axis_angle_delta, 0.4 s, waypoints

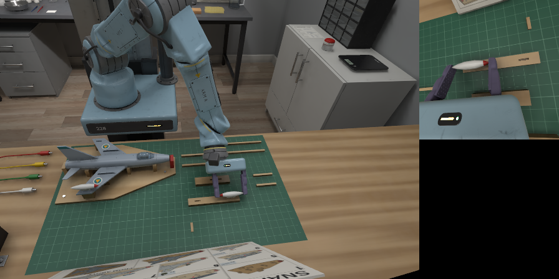R 499 312 29, 80 2 -59, 2 -100 0, 65. Base. Camera 852 205 583, -70 14 -70, 14 99 6

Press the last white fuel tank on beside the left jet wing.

position: 0.0 0.0 -0.5; gripper: 2.6
